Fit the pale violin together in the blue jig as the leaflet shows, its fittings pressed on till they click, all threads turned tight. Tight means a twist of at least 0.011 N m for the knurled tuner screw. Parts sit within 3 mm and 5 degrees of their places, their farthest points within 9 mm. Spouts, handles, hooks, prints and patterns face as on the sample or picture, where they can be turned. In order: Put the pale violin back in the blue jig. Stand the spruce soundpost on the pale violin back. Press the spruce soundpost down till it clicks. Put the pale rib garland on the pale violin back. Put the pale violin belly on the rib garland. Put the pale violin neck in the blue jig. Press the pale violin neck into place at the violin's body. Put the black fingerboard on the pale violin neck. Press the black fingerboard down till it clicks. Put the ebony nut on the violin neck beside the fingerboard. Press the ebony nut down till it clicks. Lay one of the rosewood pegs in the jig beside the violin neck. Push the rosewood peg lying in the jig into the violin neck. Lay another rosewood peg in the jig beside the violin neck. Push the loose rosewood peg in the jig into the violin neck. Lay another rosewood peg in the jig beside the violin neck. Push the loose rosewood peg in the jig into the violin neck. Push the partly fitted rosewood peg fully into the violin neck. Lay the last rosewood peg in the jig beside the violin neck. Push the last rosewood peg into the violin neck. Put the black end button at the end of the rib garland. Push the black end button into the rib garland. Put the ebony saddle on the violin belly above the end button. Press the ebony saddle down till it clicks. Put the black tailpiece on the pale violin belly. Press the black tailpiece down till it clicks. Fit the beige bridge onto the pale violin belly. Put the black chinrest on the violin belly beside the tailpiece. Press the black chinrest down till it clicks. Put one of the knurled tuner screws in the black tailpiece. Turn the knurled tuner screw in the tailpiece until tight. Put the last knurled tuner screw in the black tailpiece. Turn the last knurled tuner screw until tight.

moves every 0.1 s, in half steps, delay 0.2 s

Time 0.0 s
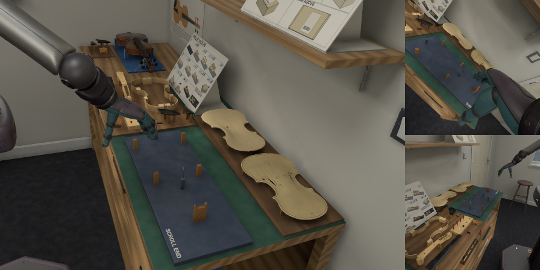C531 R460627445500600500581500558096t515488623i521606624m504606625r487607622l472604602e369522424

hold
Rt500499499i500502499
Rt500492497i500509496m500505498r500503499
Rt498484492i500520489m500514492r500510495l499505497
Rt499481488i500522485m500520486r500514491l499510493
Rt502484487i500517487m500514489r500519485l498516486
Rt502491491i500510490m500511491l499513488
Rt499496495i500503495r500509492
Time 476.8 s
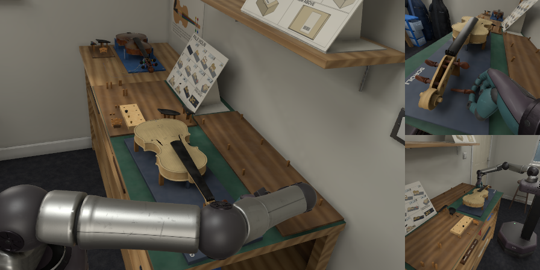C531 R540693440456588484466500594000t518536606i520552607m507545563r490542556l478542551e517622364

R506498499500502500500
hold
R498498499
hold
hold
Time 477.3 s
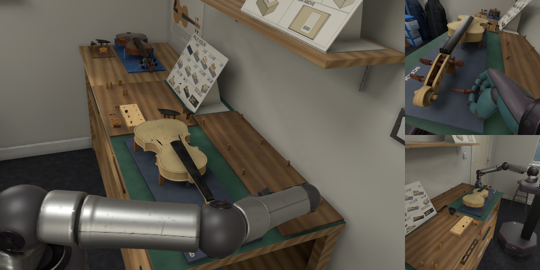C531 R543693440456588485468500595000t518536606i520552607m507545562r490542556l478542551e517622365

R503500493
R507500488
R511500483
R514500483t500503499i500497499r500501500
R509500489t500501500i500499500r500501500
R504500495t500499500i500501500r500499500
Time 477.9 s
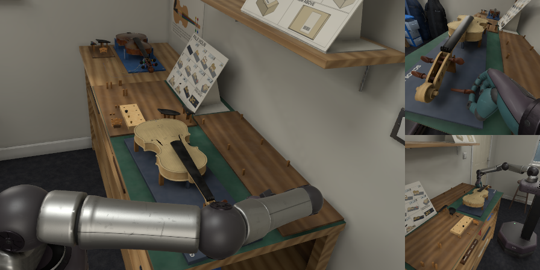C531 R544693438456588485468500595000t518536606i519552607m507545562r490542556l478542551e517623364

R497498503t500497500i500503499r500499500
R496498505t500495500i500505499
R495498506t499486500i498517500m500499505r500499504l500498503
R495498506t499490500i498515500m500498507
Rt499495500i498509500m499499508r500499507l501498506
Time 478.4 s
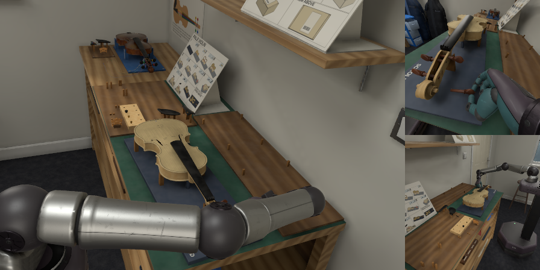C531 R545694439456588485468500595008t518529606i519560607m507545564r490541557l478542551e517623365

Rm499500506l501500504
R497498500m500500504r500500504l500500502
R497496500m500500503l500500502
R491496498501500496500r500500502
R487496494503500490500
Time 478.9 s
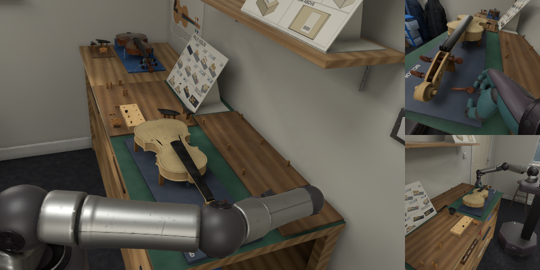C531 R544693439456588485468500595017t517524606i517569607m506543573r490541565l478540557e517623365

R482496491506500487500l500500501
R480496489506500487500
R483498492
Rl501499501
hold
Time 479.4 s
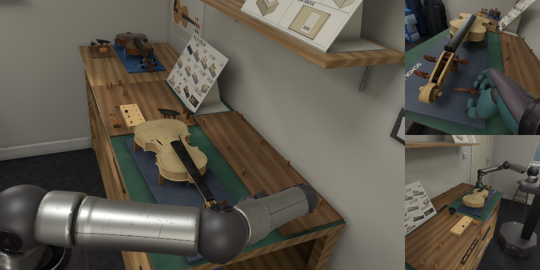C531 R542693438462592487468500595017t517524606i517569607m506543574r490540566l478540559e516619358

R497498497501500498500
hold
hold
hold
R493498499500492500500
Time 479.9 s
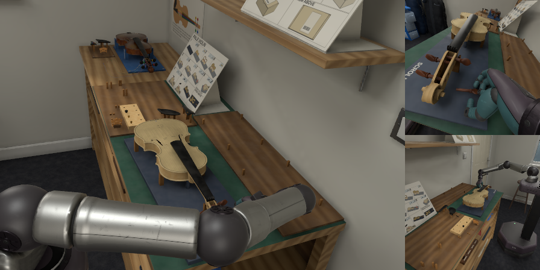C531 R541693438463592488468500595017t517524606i517569607m506543574r490540566l479539560e516618357

R487498497501484498500t500503499i500498499m500500499r500500499l500500499
R478498495501476498500t500501500i500500501m500501500r499500500l500501500
R477498494500472497500t500502500i500498500m500500499r500500499l500500499
R478500492500472497500t501503501i501496501m500500501r500500501l500500501
R482500493500478497500t501504500i501495500
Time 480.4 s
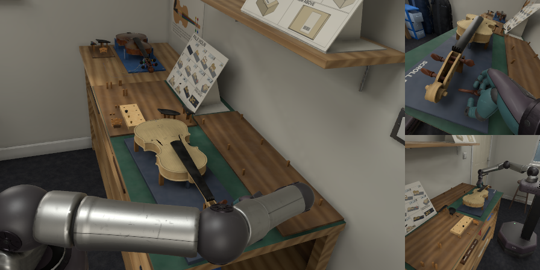C531 R539693437465593485458499591016t517525606i517568608m506544574r490540566l479539559e516618359

R488500496500484500500
R493500497500492500500t500500499i500499499r500500499l500500499
Rt500502499i500497498m500500497r500500497l500500498
Rt500498500i500499500m500500499r500500499l501500500
Rt500501500i500497500m500500499r500500499l500500499
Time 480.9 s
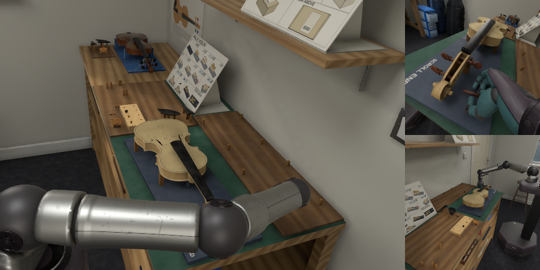C531 R537693437468593481448500586009t518529606i518563607m506544574r490540565l479539559e517618361

Rt500504501i500496501m500500502r500500501l500500501
Rt500504501r500500501
Rt500504500i500496500
Rt500503500i501495500
Rt500503500i501495500
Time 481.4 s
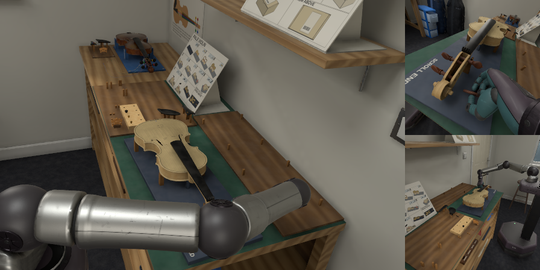C531 R537693436468593481448500586003t518533607i518559608m506543574r490540566l478539560e517618361

Rt500503500i501495500
Rt500503500i500496500
Rt500499500i499500500
Rt500501498i500498498m500500499r500500499l500500499
Ri501497498m500500497r500500497l501500497
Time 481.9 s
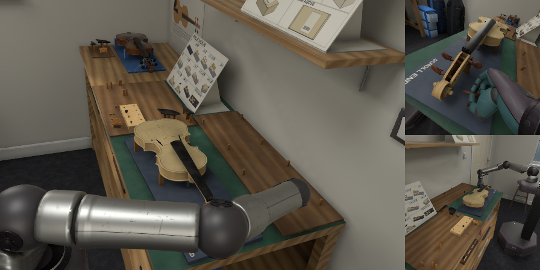C531 R537693436468593481448500586000t518536607i519554608m506543574r490540566l478539560e517618361

Rt501504498i501496498
Rm500500497r500500497l501501497
Rt500502500i500498500m500500497r500500497
Ri500498499m500500497r500501498l500501498
hold
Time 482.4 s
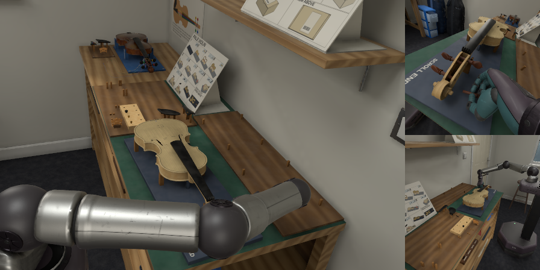C531 R537693436468593481449500586000t518536606i519553608m506544570r490540562l479540556e517618361

Rt500502499
R498498499
R498494499
R498488499
R498482499
R498480499
